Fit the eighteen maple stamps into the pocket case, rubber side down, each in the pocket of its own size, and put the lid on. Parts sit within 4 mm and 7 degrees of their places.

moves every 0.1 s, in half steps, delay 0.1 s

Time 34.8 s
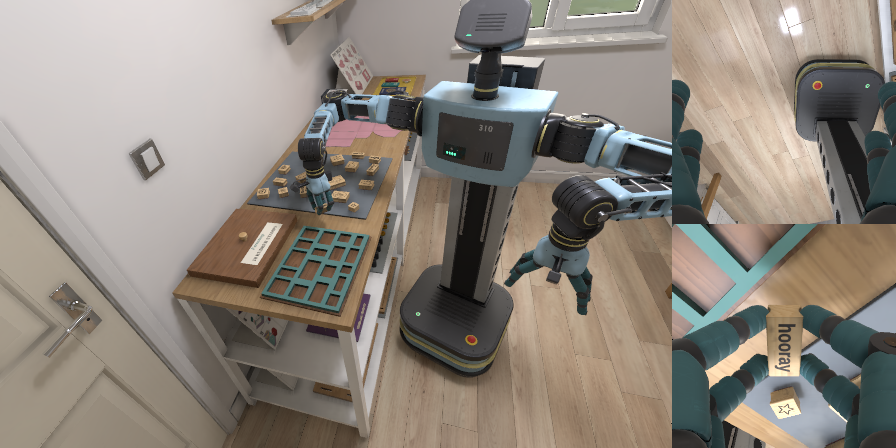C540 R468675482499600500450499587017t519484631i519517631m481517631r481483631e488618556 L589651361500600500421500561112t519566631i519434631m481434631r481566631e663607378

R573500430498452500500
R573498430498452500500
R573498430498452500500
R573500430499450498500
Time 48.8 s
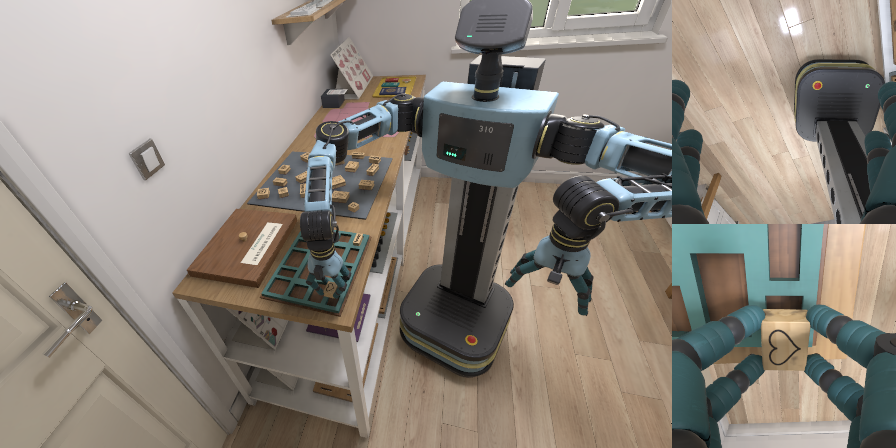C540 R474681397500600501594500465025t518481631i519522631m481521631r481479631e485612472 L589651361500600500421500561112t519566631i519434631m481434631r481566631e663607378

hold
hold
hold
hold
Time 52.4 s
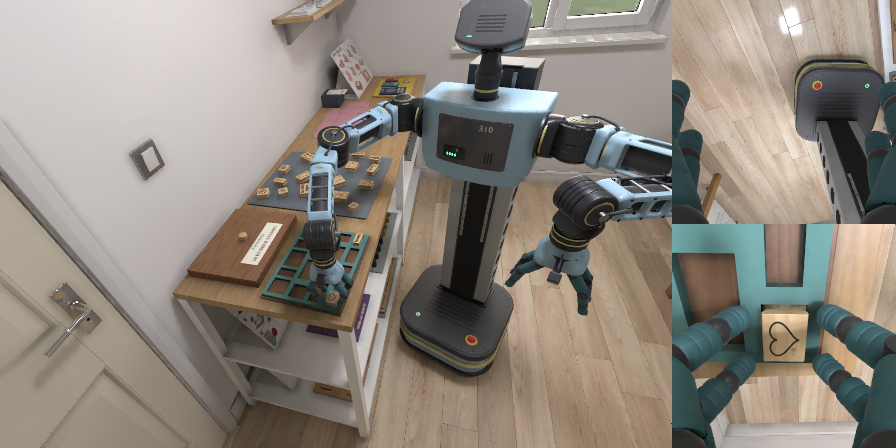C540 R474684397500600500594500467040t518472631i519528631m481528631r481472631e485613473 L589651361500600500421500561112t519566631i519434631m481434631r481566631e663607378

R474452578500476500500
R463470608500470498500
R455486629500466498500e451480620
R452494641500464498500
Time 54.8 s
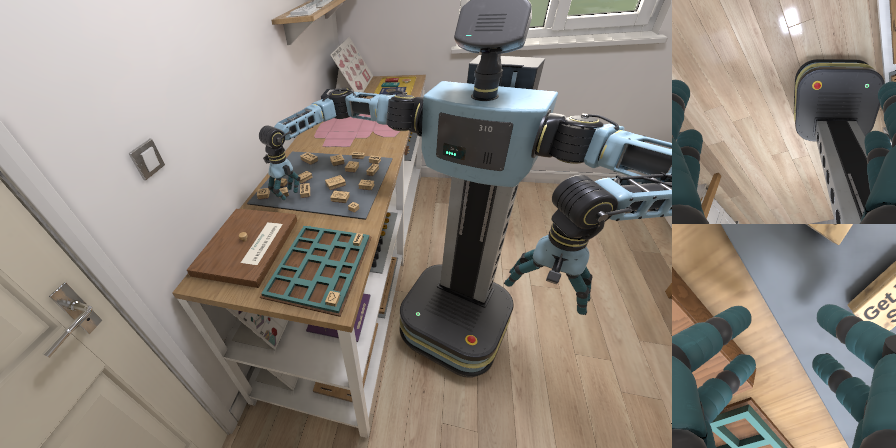C540 R432677518500600499570501571040t518472631i519528631m481528631r481472631e495618563 L589651361500600500421500561112t519566631i519434631m481434631r481566631e663607378

R455500637502466500500
R459500630501466502500
R463500616501470502500
R468502601501474502500
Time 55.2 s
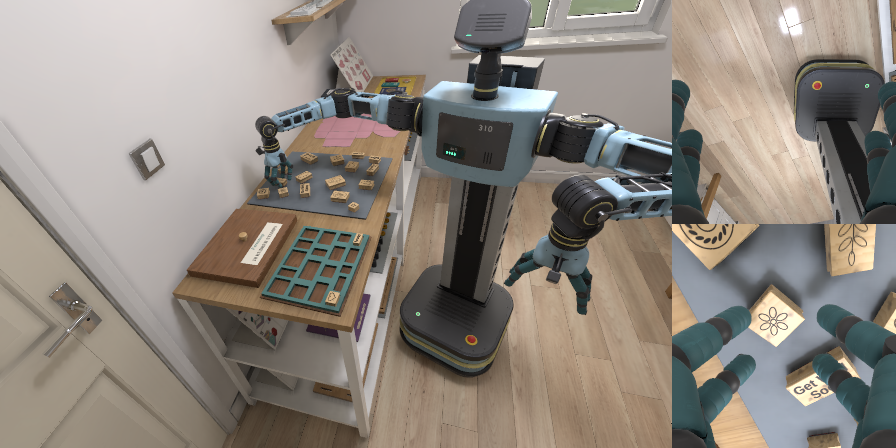C540 R424677540501600499555500583040t518472631i519528631m481528631r481472631e497619564 L589651361500600500421500561112t519566631i519434631m481434631r481566631e663607378

R476506579503480503500
R484512556503486503500
R489512534
R496508517502496500500
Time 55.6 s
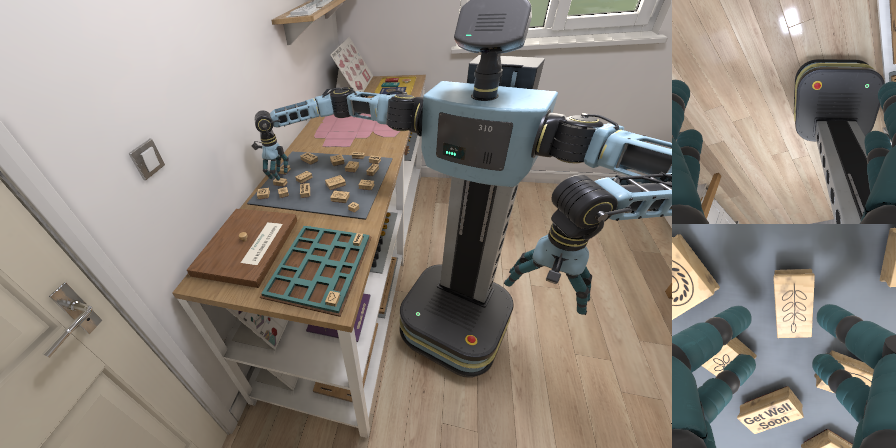C540 R420678554500600499544500590040t518472631i519528631m481528631r481472631e496618563 L589651361500600500421500561112t519566631i519434631m481434631r481566631e663607378

hold
hold
hold
hold
hold
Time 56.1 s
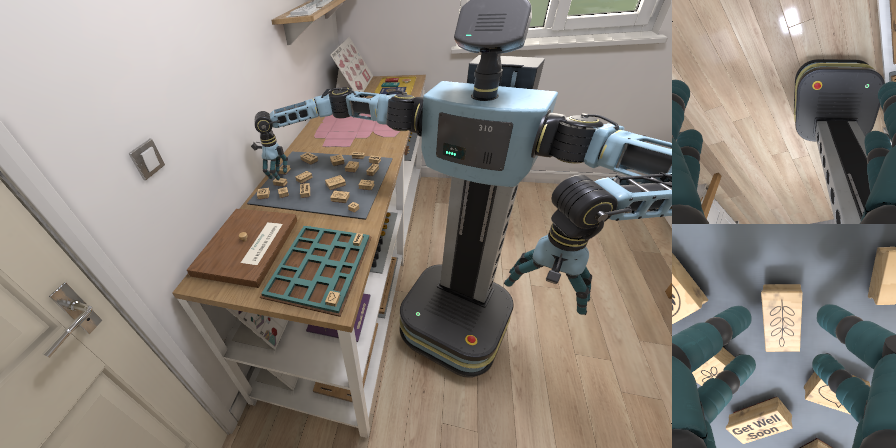C540 R419680557500600500543500591040t518472631i519528631m481528631r481472631e495618563 L589651361500600500421500561112t519566631i519434631m481434631r481566631e663607378

hold
R505498497
hold
hold
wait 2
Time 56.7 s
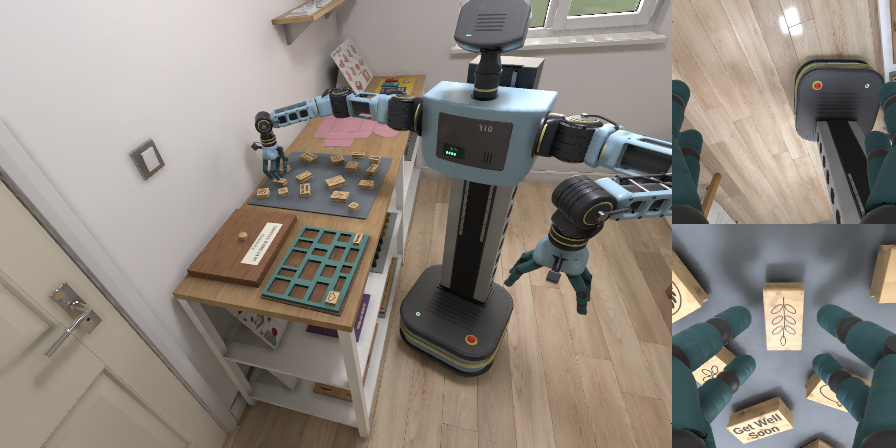C540 R419680556500600500543500591040t518472631i519528631m481528631r481472631e495618563 L589651361500600500421500561112t519566631i519434631m481434631r481566631e663607378

R502510500
R502522500e499506498
R502534500e497512495
R502538500e497510495
R502534500
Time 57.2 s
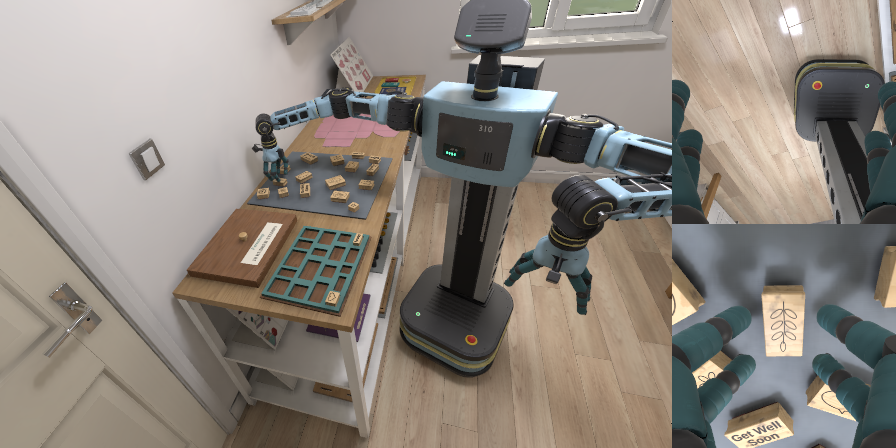C540 R419683556501600500543500590040t518472631i519528631m481528631r481472631e495619562 L589651361500600500421500561112t519566631i519434631m481434631r481566631e663607378

R502526500
R502516500
hold
hold
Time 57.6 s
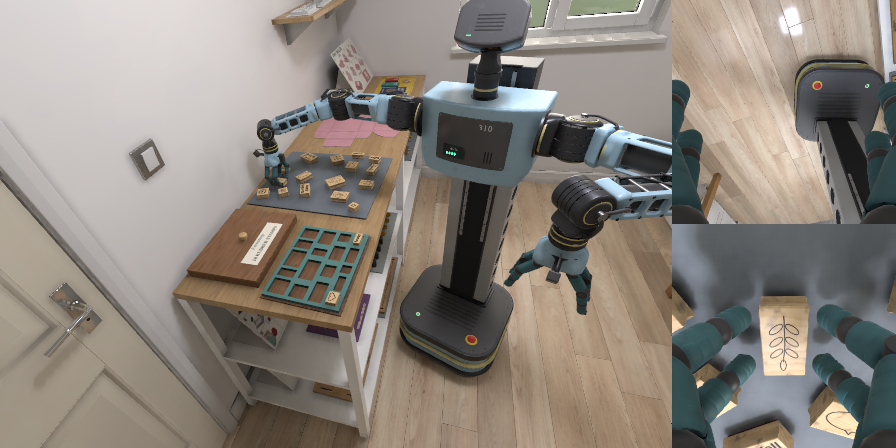C540 R419688556501600500543500590040t518472631i519528631m481528631r481472631e494619562 L589651361500600500421500561112t519566631i519434631m481434631r481566631e663607378

hold
hold
Rt500506500i500494500m500495500r500505500
hold
R502500500t500506500i500494500m500495500
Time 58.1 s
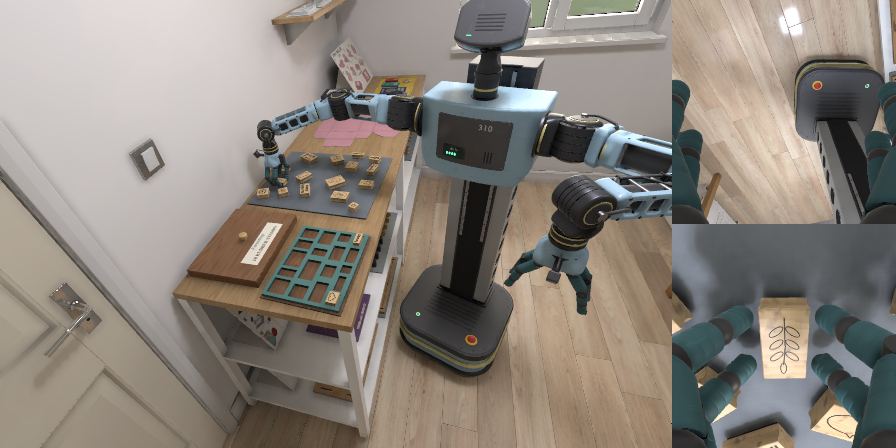C540 R419688556500600500543500590032t518476631i519524631m481525631r481475631e494619562 L589651361500600500421500561112t519566631i519434631m481434631r481566631e663607378

Rt500506500i500494500m500495500r500505500
Rt500506500i500494500m500495500
R504496501t500500499i500499499m500498500r500504500
R504480501t500503499i500496499m500497500r500502500
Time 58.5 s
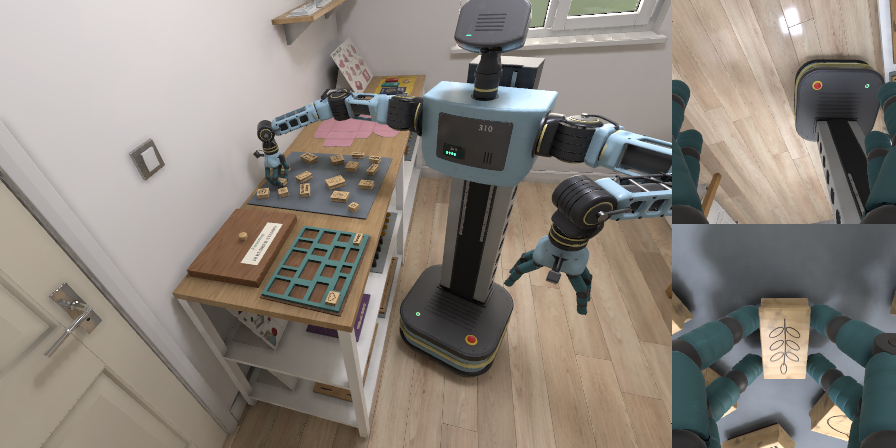C540 R419688556500600500543500590026t518479632i519522632m481522631r481478631e494619562 L589651361500600500421500561112t519566631i519434631m481434631r481566631e663607378

R502460499t500507498i500490497m500492498r500507498
R503438488t500511497i500484495m500486496r500513496
R507426471t500512496i500482494m500484494r500515495
R512438437500498500500
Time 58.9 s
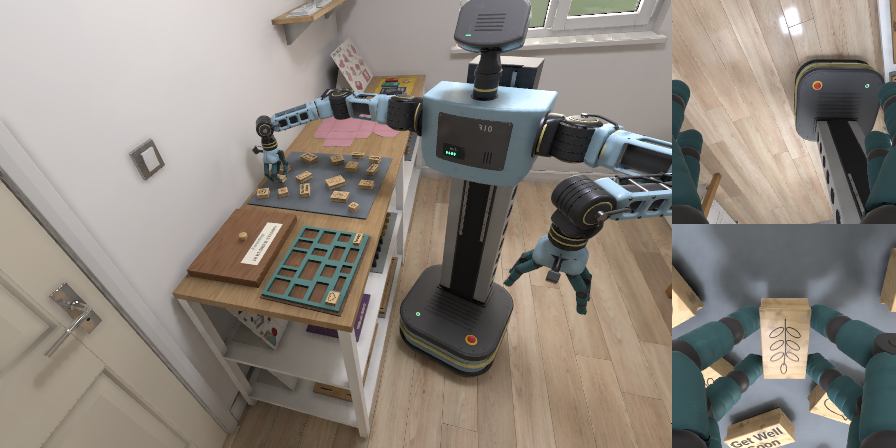C540 R419682555500600500543500590025t518480631i519521631m481521631r481479631e495619563 L589651361500600500421500561112t519566631i519434631m481434631r481566631e663607378

R518458403
R521480375i500483494m500486495
R525492360500498500500e482500483
R524496354498498500500
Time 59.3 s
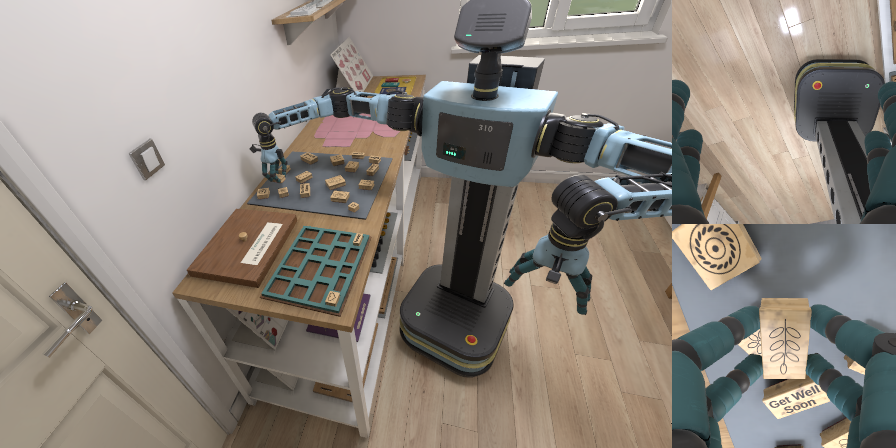C540 R421676541500600501542500591024t518480631i519521631m481521631r481480631e495618563 L589651361500600500421500561112t519566631i519434631m481434631r481566631e663607378

R525496352498496500500
R524498354
R526498354
R526498354498498500500
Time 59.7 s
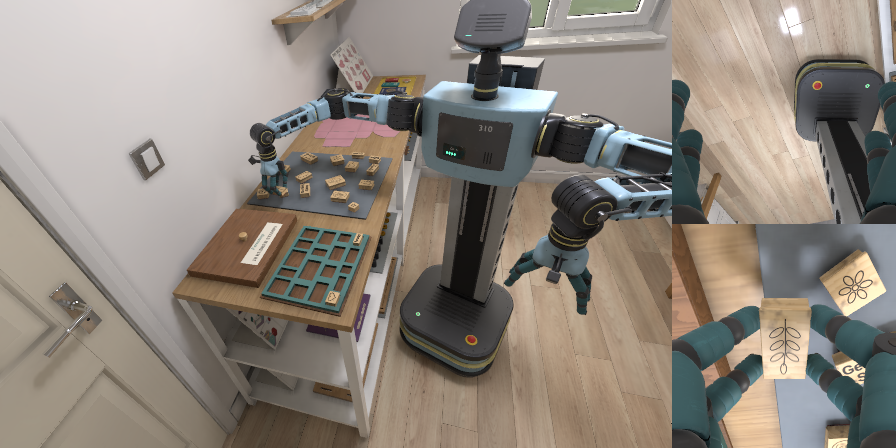C540 R425675514500600501540500592024t518480631i519521631m481521631r481480631e489616557 L589651361500600500421500561112t519566631i519434631m481434631r481566631e663607378

R526498354498498500500
R525498352498496500500
R524498354
R524498354
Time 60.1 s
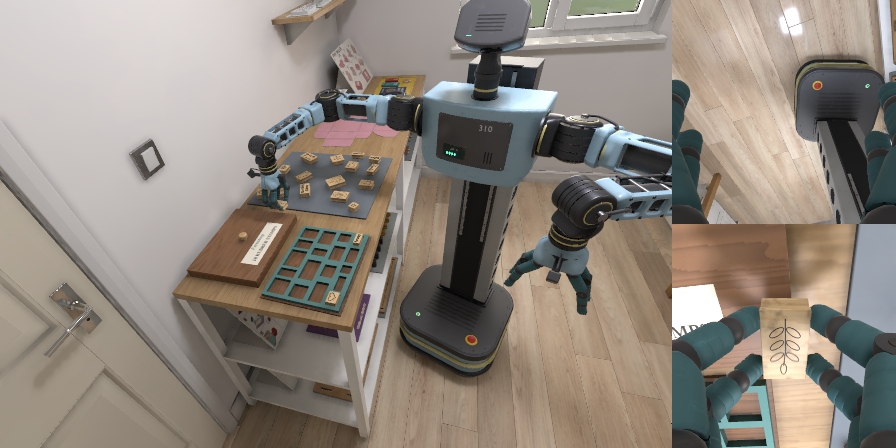C540 R429675491500600501539499592024t518480631i519521631m481521631r481480631e481613546 L589651361500600500421500561112t519566631i519434631m481434631r481566631e663607378

R526498354498498500500
R526498354e462482396
R526498354498496500500e468482391
R524496354e474482382
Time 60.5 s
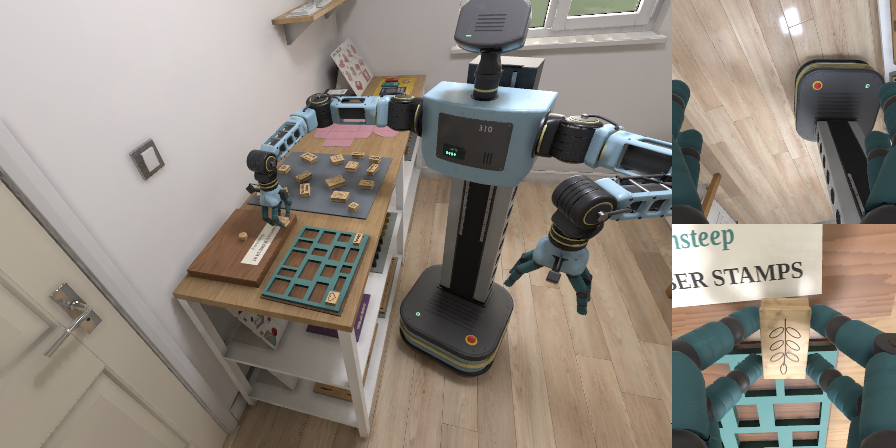C540 R432676467501600501538499593024t518480631i519521631m481521631r481480631e475611530 L589651361500600500421500561112t519566631i519434631m481434631r481566631e663607378

R524496355e482484376
R523498357498498501500e489492371
R523498359
R522500371498498501500
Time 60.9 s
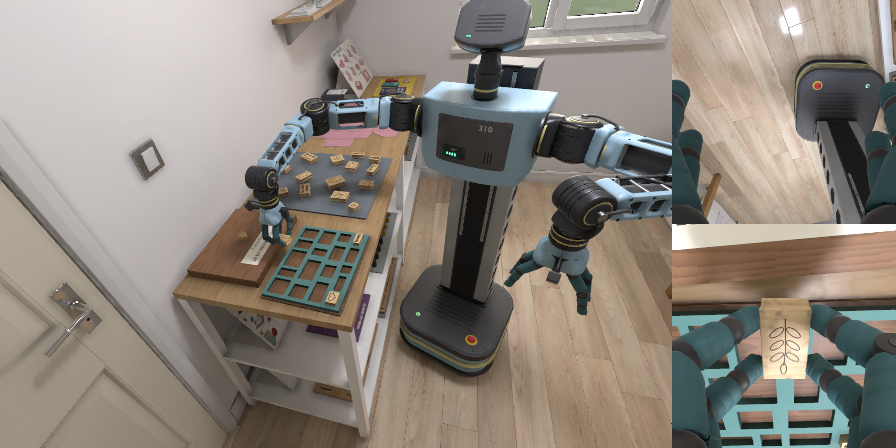C540 R436675444501600500537499593024t518480631i519521631m481521631r481480631e472609510 L589651361500600500421500561112t519566631i519434631m481434631r481566631e663607378

R520504387500498502500
R515518417
R511534447500498502500
R504536474
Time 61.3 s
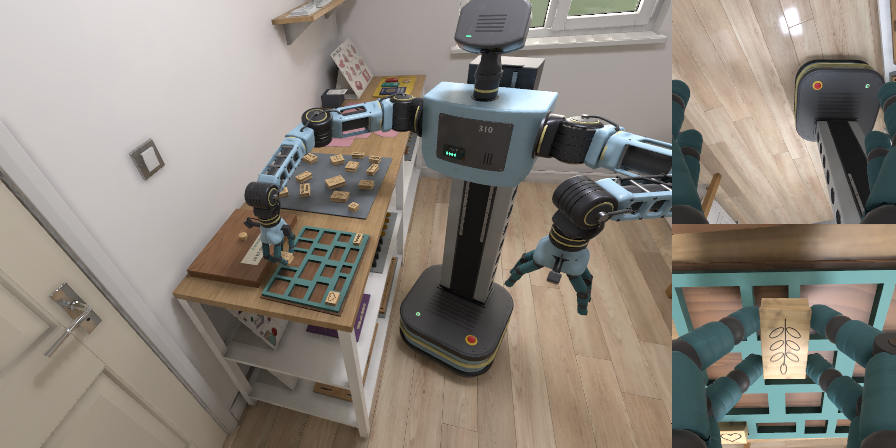C540 R439678428501600501536499593024t518480631i519521631m481521631r481480631e475610495 L589651361500600500421500561112t519566631i519434631m481434631r481566631e663607378

R502532490
R500518498
hold
R501502502
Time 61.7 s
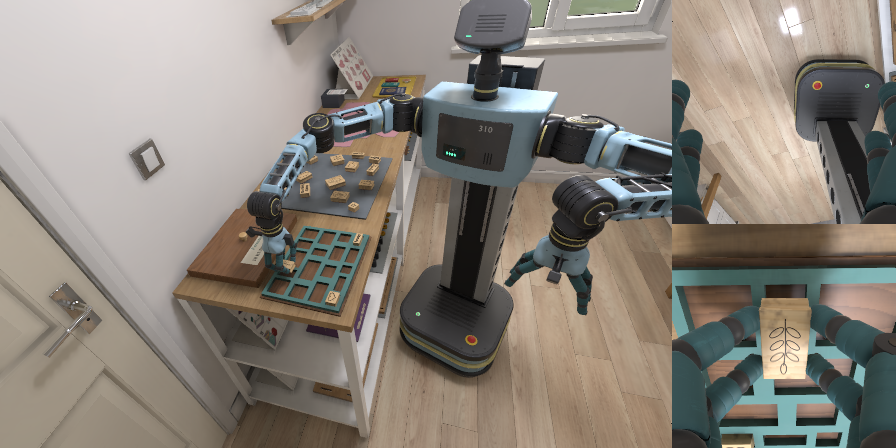C540 R439682427500600500535499594024t518480631i519521631m481521631r481480631e475612493 L589651361500600500421500561112t519566631i519434631m481434631r481566631e663607378

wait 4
R501498504
hold
hold
hold
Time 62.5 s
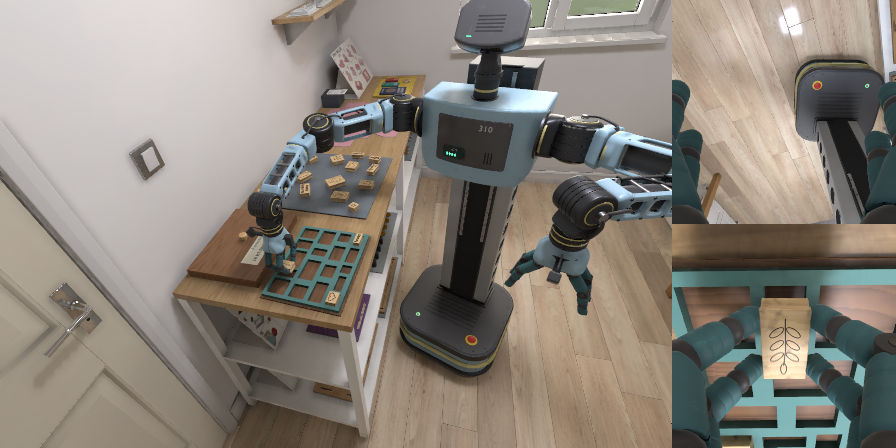C540 R439682427500600500535500594024t518480631i519521631m481521631r481480631e475612493 L589651361500600500421500561112t519566631i519434631m481434631r481566631e663607378

R501506502500498500500
R501514502500496500500
R501520502
R501522502
R501522502
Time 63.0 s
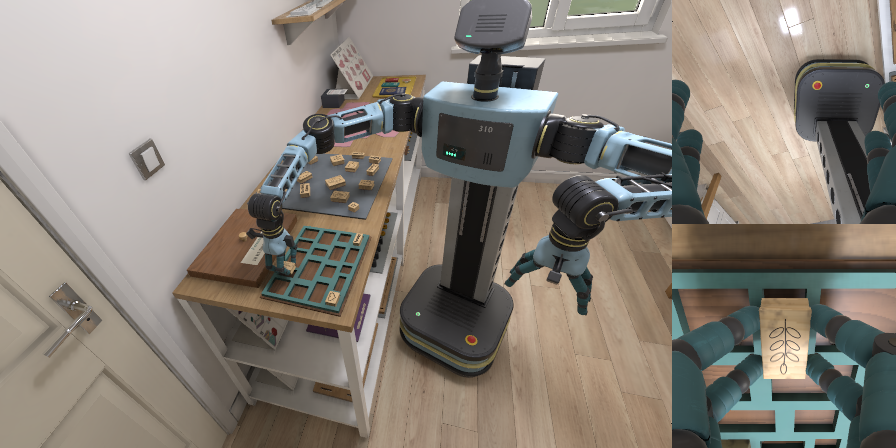C540 R439684427500600500534500594024t518480631i519521631m481521631r481480631e475613493 L589651361500600500421500561112t519566631i519434631m481434631r481566631e663607378

R501522502
hold
R501508502
hold
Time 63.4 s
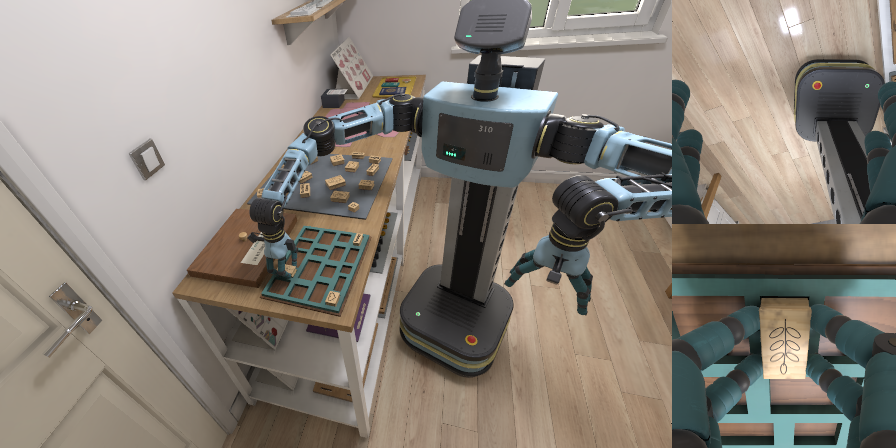C540 R439688427500600500534499594024t518480631i519521631m481521631r481480631e475615492 L589651361500600500421500561112t519566631i519434631m481434631r481566631e663607378

Rt500510497m500485494r500514495
hold
hold
Rt500505499i500492498m500492498r500507498
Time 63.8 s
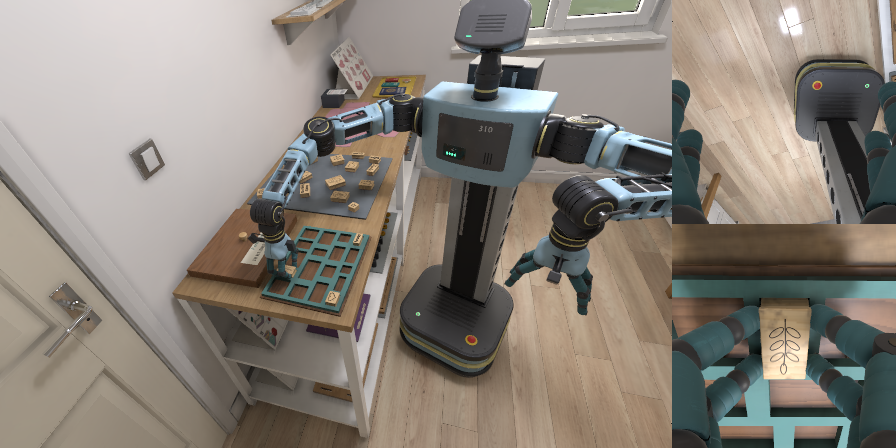C540 R439688427500600500534500594024t518480631i519521631m481521631r481480631e475615492 L589651361500600500421500561112t519566631i519434631m481434631r481566631e663607378

Rt500501500i500501500m500500501r500499500
Rt500498500i500502500m500502500r500498500
R501498502t500496500i500504500m500504500r500496500
Rt500489499i500509499m500510499r500490500
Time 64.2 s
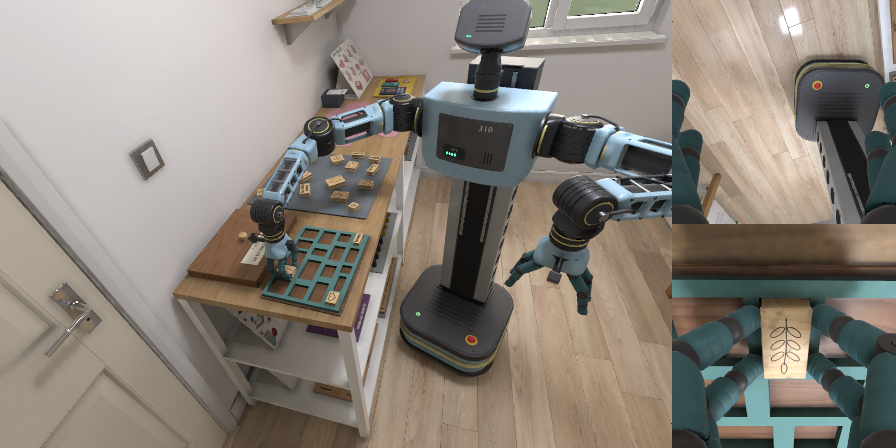C540 R439688427500600500534500594030t518478631i519524632m481523631r481477631e475615492 L589651361500600500421500561112t519566631i519434631m481434631r481566631e663607378

Rt500488499i500509499m500510499r500490500
Rt500492500m500507500r500493500
Ri500503500
hold
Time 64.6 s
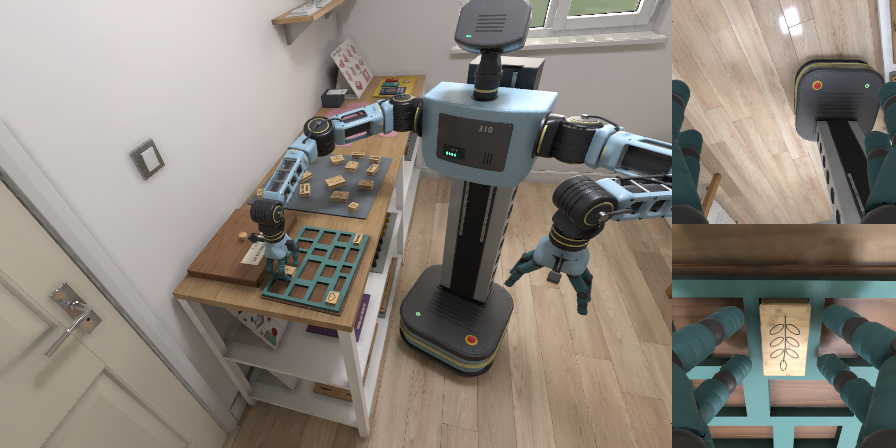C540 R439688427500600500534500594049t518467631i519533631m481533631r481468631e475615492 L589651361500600500421500561112t519566631i519434631m481434631r481566631e663607378

hold
R501496502
R501492502
R501478502
R501458502
R499444518498506500500
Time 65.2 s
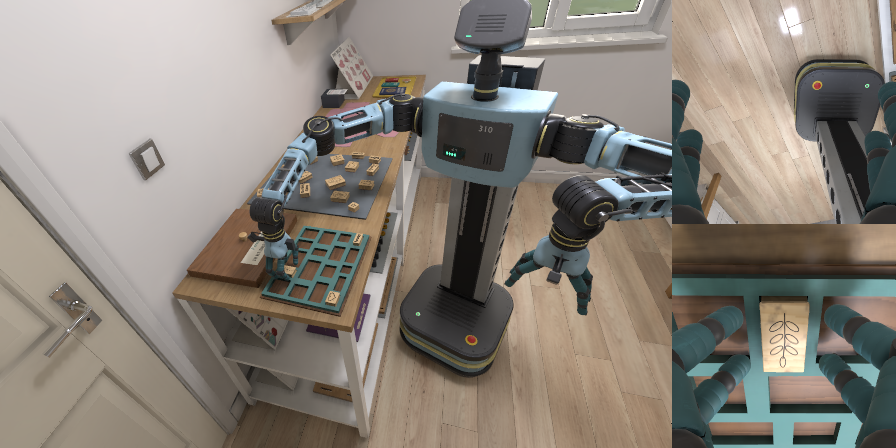C540 R439686427500600500534500594049t518467631i519533631m481533631r481468631e475615493 L589651361500600500421500561112t519566631i519434631m481434631r481566631e663607378

R497440547500516500500
R492452582500524500500
R488470614500532500500
R485486634500536500500
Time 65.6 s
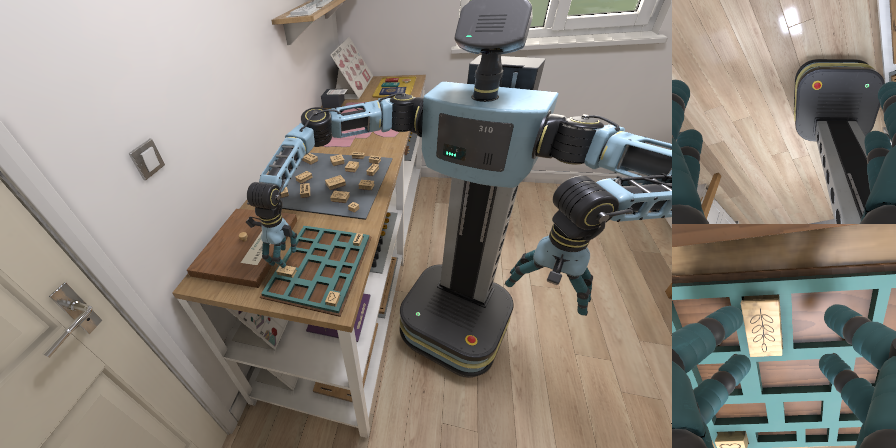C540 R437677437499600500544500590049t518467631i519533631m481533631r481468631e473610505 L589651361500600500421500561112t519566631i519434631m481434631r481566631e663607378

R482496646500538498500
R483500648500538498500
R483500650500538498500
R485500651500538498500
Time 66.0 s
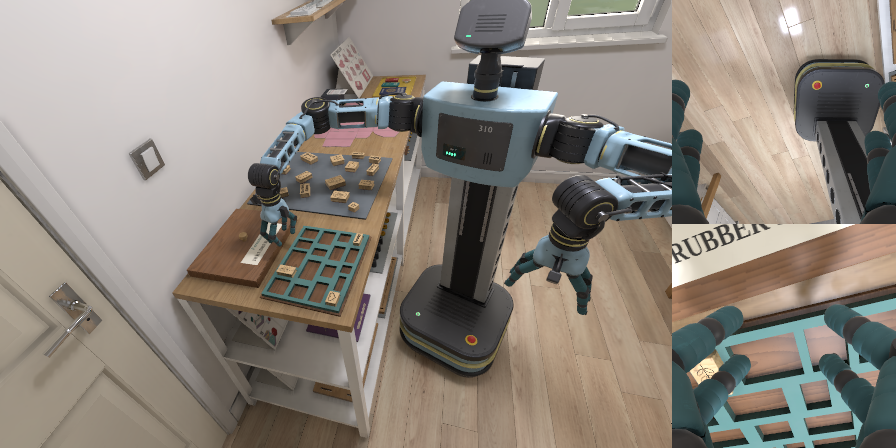C540 R434677460499600499561501579049t518467631i519533631m481533631r481468631e474610526 L589651361500600500421500561112t519566631i519434631m481434631r481566631e663607378

R483500650502538499500
R483500650502538499500
R483500650502538499500
R485500651500538498500
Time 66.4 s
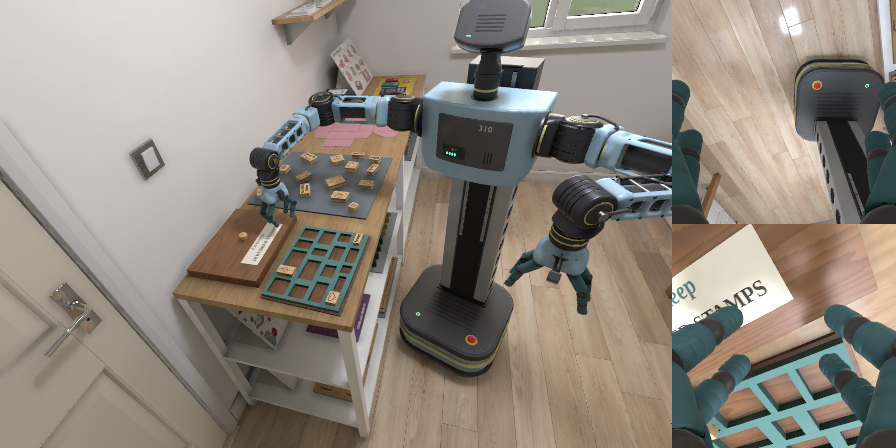C540 R431677481500600499575501567049t518467631i519533631m481533631r481468631e478612539 L589651361500600500421500561112t519566631i519434631m481434631r481566631e663607378

R485500651500538498500
R483500648502538500500
R483500648502538500500e549518560
R484500645502538500500e547520553
